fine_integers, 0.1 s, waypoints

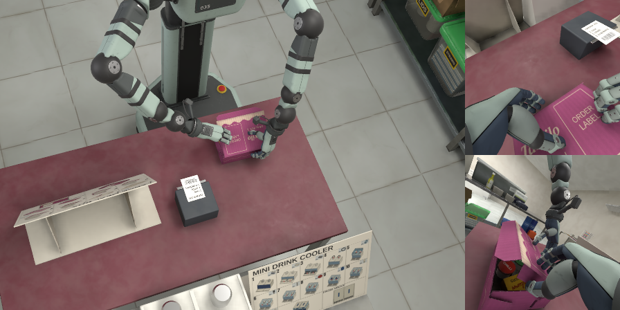R 462 -75 92, -5 47 -88, 61 71 35, 33, tips 13 16 105, 18 62 106, 4 62 105, -11 63 102. L 522 19 80, -51 -40 -76, -84 5 54, 64, tips 12 -1 104, 18 -78 105, 3 -77 105, -11 -78 102. Base. Camera 1289 -553 1876, -37 24 -90, 35 93 11
46174,-7526,9215,-8985,-27155,-6588,3324,1293,1640,10490,1773,6217,10598,352,6230,10479,-1079,6255,10189,52165,1862,7984,17841,-16639,-1447,6404,1229,-86,10438,1764,-7760,10512,298,-7741,10526,-1062,-7805,10195,0,0,0

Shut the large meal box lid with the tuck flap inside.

46152,-8027,9829,-8980,-27083,-6542,3232,1293,1640,10390,1772,6210,10496,357,6190,10559,-1075,6234,10186,52010,1780,7102,17831,-16628,-1449,6500,1238,-15,10468,1759,-7799,10498,294,-7759,10528,-1059,-7823,10194,-12,9,5
